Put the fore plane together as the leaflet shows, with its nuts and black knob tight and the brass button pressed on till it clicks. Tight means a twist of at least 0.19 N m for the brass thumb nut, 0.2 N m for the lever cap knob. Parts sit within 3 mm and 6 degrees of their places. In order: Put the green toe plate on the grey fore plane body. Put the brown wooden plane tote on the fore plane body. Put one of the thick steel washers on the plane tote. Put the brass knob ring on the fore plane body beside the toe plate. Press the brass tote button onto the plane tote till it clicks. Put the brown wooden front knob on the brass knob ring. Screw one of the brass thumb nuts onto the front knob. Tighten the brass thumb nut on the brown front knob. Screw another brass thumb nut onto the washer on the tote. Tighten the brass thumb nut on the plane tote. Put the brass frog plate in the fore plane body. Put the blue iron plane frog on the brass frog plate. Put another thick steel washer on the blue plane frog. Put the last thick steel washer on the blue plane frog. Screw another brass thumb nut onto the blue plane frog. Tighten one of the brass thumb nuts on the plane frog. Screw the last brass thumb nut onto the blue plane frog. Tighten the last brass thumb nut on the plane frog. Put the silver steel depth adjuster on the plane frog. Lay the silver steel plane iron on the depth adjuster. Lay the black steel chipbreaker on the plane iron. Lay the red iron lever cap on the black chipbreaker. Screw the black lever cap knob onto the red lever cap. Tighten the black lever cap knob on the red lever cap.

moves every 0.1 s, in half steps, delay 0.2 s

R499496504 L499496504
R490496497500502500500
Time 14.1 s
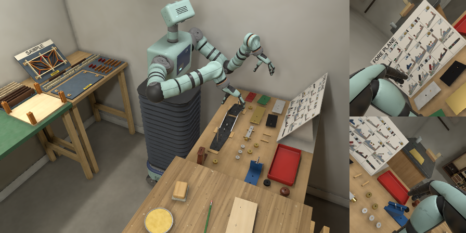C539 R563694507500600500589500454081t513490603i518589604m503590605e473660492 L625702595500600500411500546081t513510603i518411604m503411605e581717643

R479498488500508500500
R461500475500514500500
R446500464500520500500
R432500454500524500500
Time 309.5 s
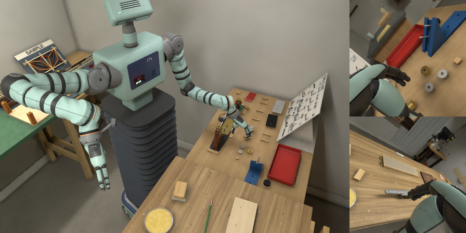C539 R438664383501600500528500404081t513490603i518589604m503590605e363612437 L583749503501600502412500548070t513502605i520420606m505419605e516714575

L523486388e559460417
L520488400e553456424
L518488414e546452432
L514490427e538452438
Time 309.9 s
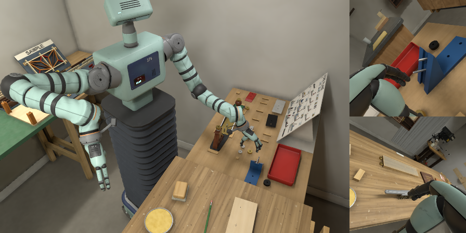C539 R438664383501600500528500404081t513490603i518589604m503590605e363612437 L588747481501600502412500548070t513502605i520420606m505419605e529705556

L512494443496500501500
L510500457
L505508474
L503510490
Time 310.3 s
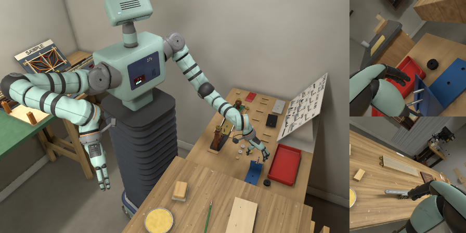C539 R438664383501600500528500404081t513490603i518589604m503590605e363612437 L591746467501600501412500548070t513502605i520420606m505419605e535696544

L501506498
hold
hold
hold
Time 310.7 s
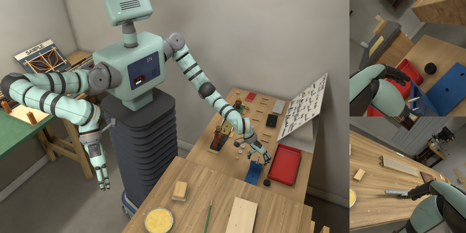C539 R438664383501600500528500404081t513490603i518589604m503590605e363612437 L591748465501600500412501548070t513502605i520420606m505419605e535695542

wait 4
L499510504501500502500
L501524504
L501526502
L499520502
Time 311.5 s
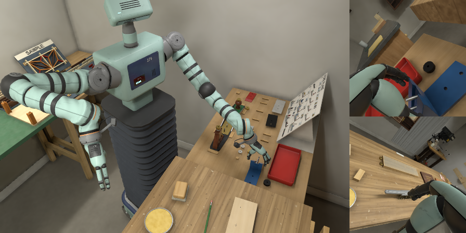C539 R438664383501600500528500404081t513490603i518589604m503590605e363612437 L591751466499600501412499548070t513502605i520420606m505419605e535694541

L499512504
L499506504
hold
hold
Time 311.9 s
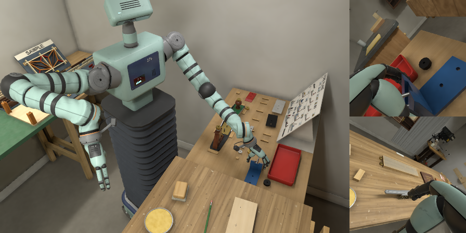C539 R438664383501600500528500404081t513490603i518589604m503590605e363612437 L591755465500600501413499548070t513502605i520420606m505419605e535693540

Lt500497500i500502500m500503500
Lt500495500i500504500m500505500
Lm500505500
Lt500495500i500504500m500505500
Lt500496500i500504500m500505500
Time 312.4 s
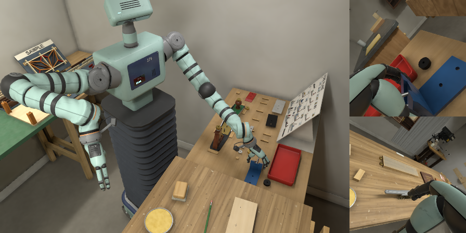C539 R438664383501600500528500404081t513490603i518589604m503590605e363612437 L591755465500600501413499548062t513498605i520423606m505423605e535693540

Lt500495500i500504500m500505500
Lt500496500i500504500m501500500
Lt500496500i500499500m500499500
Lt500491500i500504500m500505499
Lt501481498i499509500m499511498
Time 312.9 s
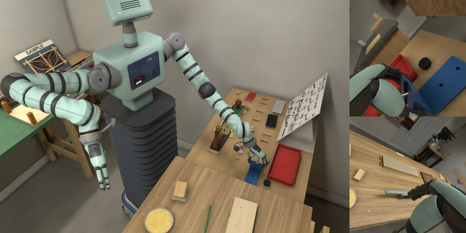C539 R438664383501600500528500404081t513490603i518589604m503590605e363612437 L591755465500600501412499548054t513493605i520426605m505426605e535693540

Lt501473495i499515499m499516497
hold
Lt502473495i499515499m500516498
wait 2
L501486502t502472495
L499472502
L499456502
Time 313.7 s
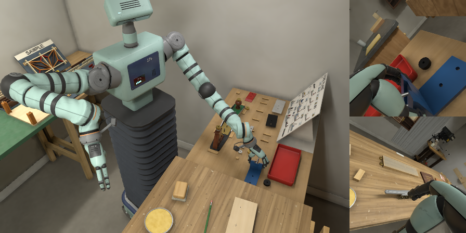C539 R438664383501600500528500404081t513490603i518589604m503590605e363612437 L591755465500600501413499548052t513492605i520427605m505427605e535694540

L498450508
L493444531
L488448563
L484464593
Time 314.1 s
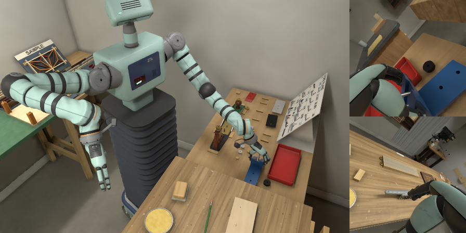C539 R438664383500600500528500404081t513490603i518589604m503590605e363612438 L591748466499600501413499548052t514492605i520428606m505428606e535697545

L482478613e482546601
L482482622e478538606
L480484623e472530604
L480484623
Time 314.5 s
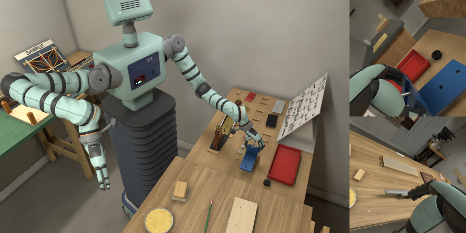C539 R438664383501600500528500404081t513490603i518589604m503590605e363612438 L587741491500600500413500549052t514492605i520428606m505428606e530707566

L478484623
L478484623
L478484623
L478484621499500502500e465484609
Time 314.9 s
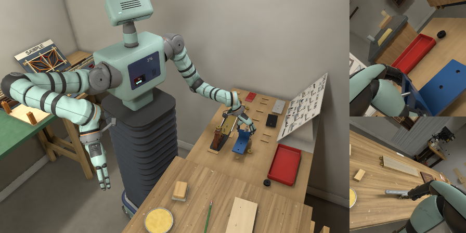C539 R438664383501600500528500404081t513490603i518589604m503590605e363612437 L582739518500600500413500548052t514492605i520428606m505428606e521711590

L479486617e464474606
L482486609e463470595
L485488598e464468583
L487488584e466470569
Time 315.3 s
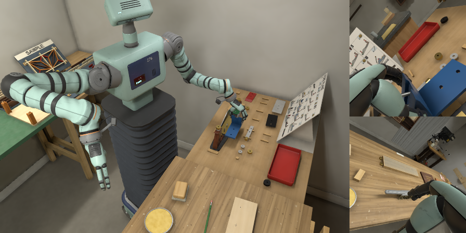C539 R438663383501600500528500404081t513490603i518589604m503590605e363612437 L577737540500600500413500549052t514492605i520428606m505428606e512706612

L487492569e470472556
L490508541e477486531
L496524515t500472495e485500508
L499524502e492504498
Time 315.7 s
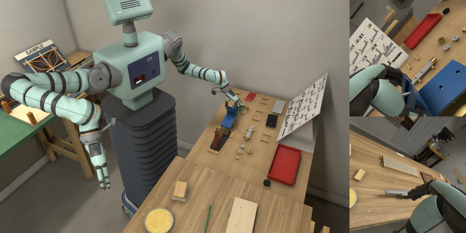C539 R438663384501600500528500404081t513490603i518589604m503590605e363612437 L574738557499600500413500549052t514492605i520428606m505428606e505701624

L500512500e495504496
L500502500e498500499
Le499500502
hold
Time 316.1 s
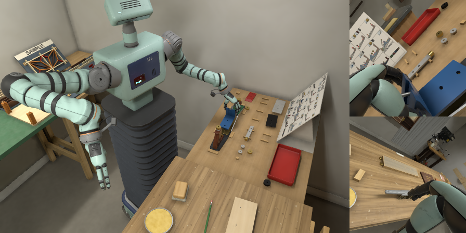C539 R438663383500600500528500404081t513490603i518589604m503590605e363612437 L574743557499600500413499548052t512492605i520428606m505428606e504701623

hold
hold
L498492499
L499492498
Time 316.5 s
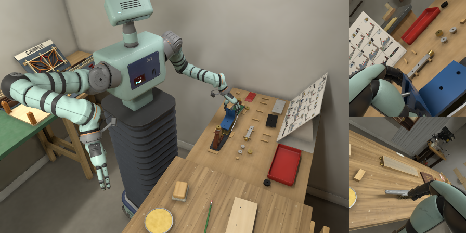C539 R438663384500600500528500404081t513490603i518589604m503590605e363612437 L574743558499600500413499548052t512492605i520428606m505428606e504702623

hold
L498492499t502471495
hold
hold
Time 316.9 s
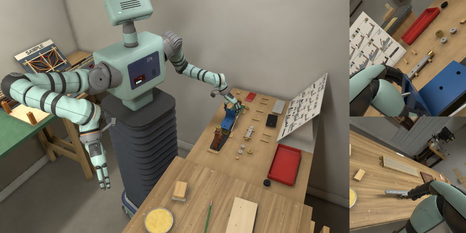C539 R438663383500600500528500404081t513490603i518589604m503590605e363612437 L574743557499600500413499548052t512492605i520428606m505428606e504702623

L494488498497498495500
L491486495
L493490496
L496496499499500498500
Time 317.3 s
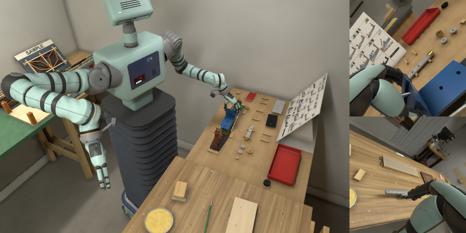C539 R438663384500600500528500404081t513490603i518589604m503590605e363612437 L574742557501600499412502548052t513492605i520428606m505428606e503702622

hold
L498496501
hold
hold
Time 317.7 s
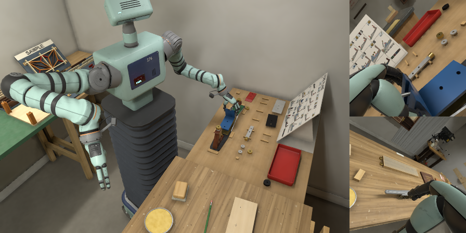C539 R438663384500600500528500404081t513490603i518589604m503590605e363612437 L573743556502600499412503548052t513492605i520428606m505428606e502703622

hold
L499494502499500502500t503471494m499515496
L501496502
L500496500499500502500
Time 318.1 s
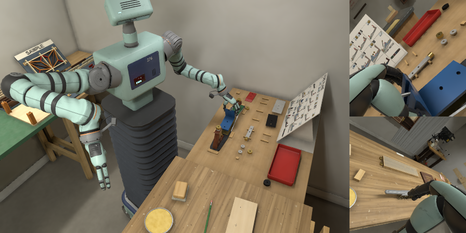C539 R438663384500600500528500404081t513490603i518589604m503590605e363612437 L573743556502600499412503548052t513492605i520428606m505428606e502703622

L500500500498500501500
L502508507491500504500
L503514511485500508500
L502508509
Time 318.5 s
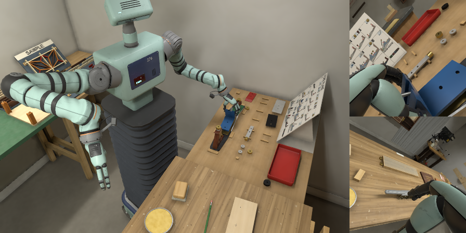C539 R438663383500600500528500404081t513490603i518589604m503590605e363612437 L574744556500600497412502548052t514492605i520428606m505428605e502702623

hold
hold
L498492499500500500500
hold
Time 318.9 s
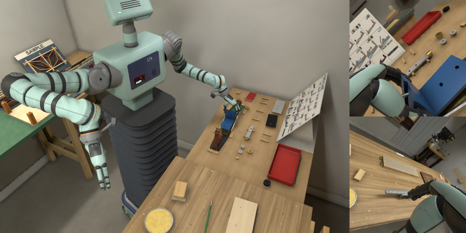C539 R438663384500600500528500404081t513490603i518589604m503590605e363612437 L574747558497600491412502547052t514492605i519428605m504428605e502701624

Lt500472494i500514499
L500484500
L498474499
L499478502
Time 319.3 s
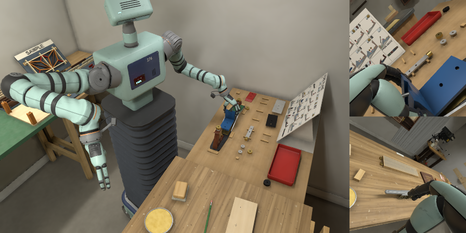C539 R438663384500600500528500404081t513490603i518589604m503590605e363612437 L574746557497600491412502548052t514493605i520428606m505428605e502701624

hold
hold
L498492499
L498490499
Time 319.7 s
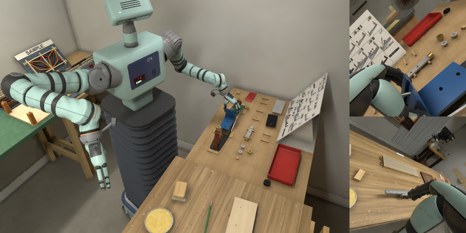C539 R438663384500600500528500404081t513490603i518589604m503590605e363612437 L574744558497600491412501547052t513493605i520428606m505428605e503700625

L497486497498502499500
L497484497
L496490499
L498496499
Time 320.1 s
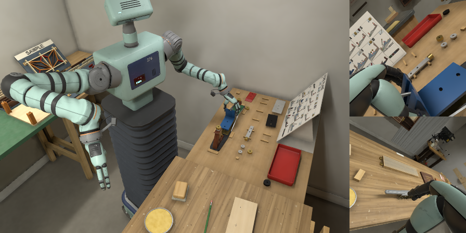C539 R438663384500600500528500404081t513490603i518589604m503590605e363612437 L574743557497599490412502548052t513493605i520428606m505428605e503700625

hold
L498494499
L498494501
hold
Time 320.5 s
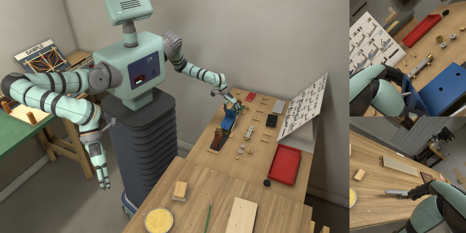C539 R438663384500600500528500404081t513490603i518589604m503590605e363612437 L574744557497599490412502548052t512493605i520428606m505428605e503700625

hold
hold
L500492500499500498500
hold
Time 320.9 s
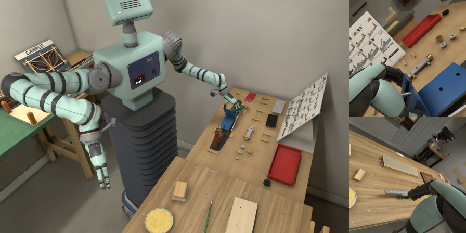C539 R438663384500600500528500404081t513490603i518589604m503590605e363612437 L574744557497599490412502548052t512493605i520428606m505428605e503700625

L499492502
hold
hold
hold
L498496501
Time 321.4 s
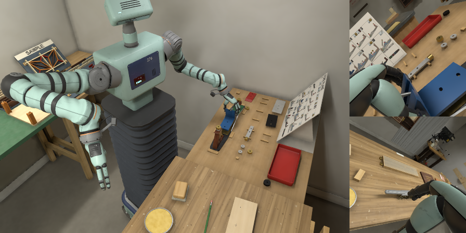C539 R438663384500600500528500404081t513490603i518589604m503590605e363612437 L574744557498599490412503548052t512493605i520428606m505428605e502701625

hold
L498496501
L498498501
L499504502495500503500
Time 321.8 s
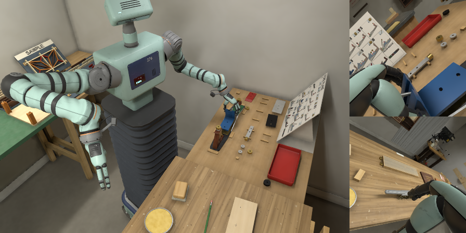C539 R438663384500600500528500404081t513490603i518589604m503590605e363612437 L574745557498599490412503548052t512493605i520428606m505428605e502701625

L501508504493500504500
Lt503471495i499514499m501514497
hold
hold
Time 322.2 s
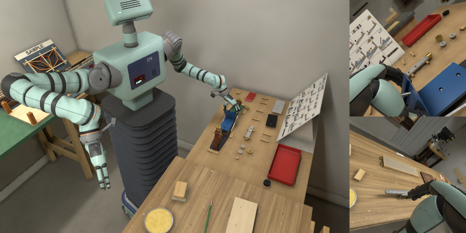C539 R438663384500600500528500404081t513490603i518589604m503590605e363612437 L574747558496599487412503548052t512493605i520428606m505428605e502700625

L499492496506496502500
L500490492509492505500
L502490492510494503500
L501492496
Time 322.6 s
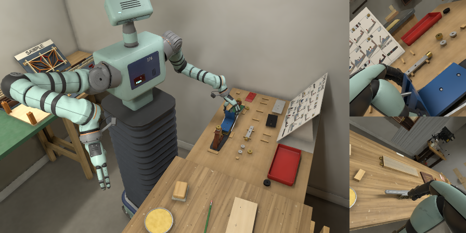C539 R438663384500600500528500404081t513490603i518589604m503590605e363612437 L574747557495599490411500545052t513493605i520428606m506428605e503702623

L499494498502498501500
L498498499
L498500499t505471494i498513499
L498500499498500499500
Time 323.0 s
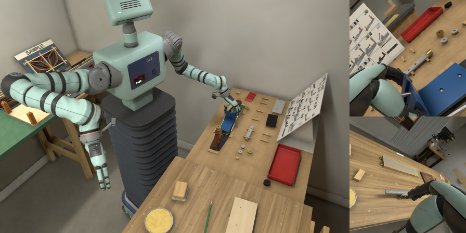C539 R438663384500600500528500404081t513490603i518589604m503590605e363612437 L574748556494600493410498544052t511493605i520428606m506428605e504703622

L499500504494504498500
L498502506492504498500
L499498504494502498500
hold
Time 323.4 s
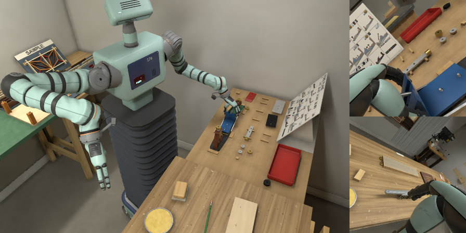C539 R438663384500600500528500404081t513490603i518589604m503590605e363612437 L574749557495599490411500546052t513493605i520428606m506428605e503702623

hold
L499498502498500499500
L499502504497500497500
L497502503497498497500
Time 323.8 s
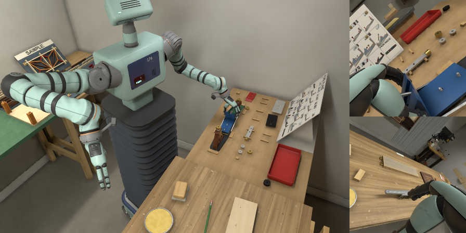C539 R438663384500600500528500404081t513490603i518589604m503590605e363612437 L574750557495599489412501547052t513493605i520428606m506428605e502702623

L497504503t503478497i499510499m499511498
L499502502498500499500t501492500i500503500m500504500
Lt500501500i500499500m500499500
Lt500501500i500499500
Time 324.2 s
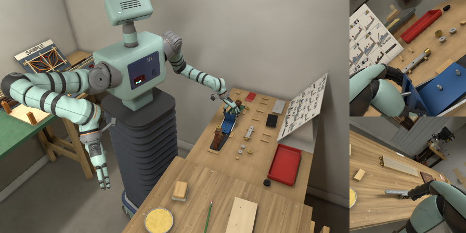C539 R438663384501600500528500404081t513490603i518589604m503590605e363612437 L574752557496599487411503546053t513493605i520428606m505428605e501702623

Lt500501500i500498500m500498500
Lt500502500i500498500m500498500
Lt500506500i500494500m500494500
Lt500507500i500494500m500494500
Lt500504500i500496500m500497500
Li500500499
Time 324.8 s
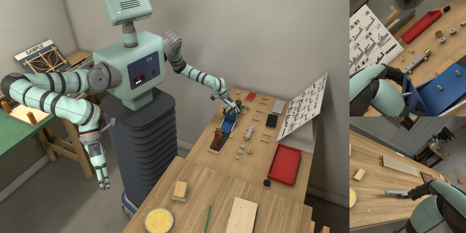C539 R438663384501600500528500404081t513490603i518589604m503590605e363612437 L574752557496599487411503546063t513499605i520423606m506423606e501702624

Lt500499500i500501500
hold
Lt500499500
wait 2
L500482500
L500466500
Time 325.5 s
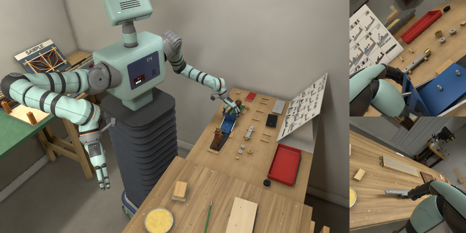C539 R438663384501600500528500404081t513490603i518589604m503590605e363612437 L574751557496599487411503546067t513500605i520421606m506421606e501702624

L500452500
L502440494t500498500i500501500m500502500
L505440474t500492500i500507500m500508500
L508448448t500489500i500511500m500512500
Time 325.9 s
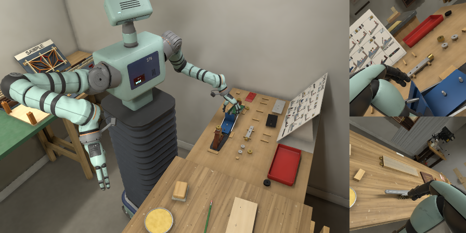C539 R438663384501600500528500404081t513490603i518589604m503590605e363612437 L574740556496599487411503546065t513500605i520422606m506422606e503700626

L513466416t500489500i500511500m500512500
L516484392t500489500i500510500m500507500
L517496390t500497500i500504500m500506500
L516504401t500497500i500504500
